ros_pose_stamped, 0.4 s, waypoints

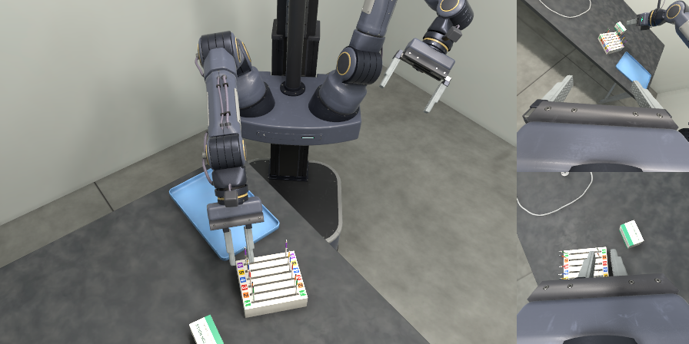R 774 -80 166, 60 18 -78, 27 -96 -1, 28. L 388 274 316, 64 -45 -62, -29 -89 34, 110. Camera 1297 12 991, -68 -7 -73, -9 100 -1
right_pose: {position: {x: 0.7737, y: -0.0804, z: 0.1655}, orientation: {x: -0.933, y: -0.128, z: -0.331, w: 0.052}}
right_gripper: {position: 0.0279}
left_pose: {position: {x: 0.3884, y: 0.2737, z: 0.3157}, orientation: {x: 0.898, y: -0.073, z: 0.374, w: 0.219}}
left_gripper: {position: 0.1100}

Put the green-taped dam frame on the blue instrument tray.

right_pose: {position: {x: 0.8068, y: -0.0551, z: 0.1359}, orientation: {x: -0.935, y: -0.134, z: -0.326, w: 0.049}}
left_pose: {position: {x: 0.3886, y: 0.2739, z: 0.3156}, orientation: {x: 0.898, y: -0.073, z: 0.374, w: 0.219}}
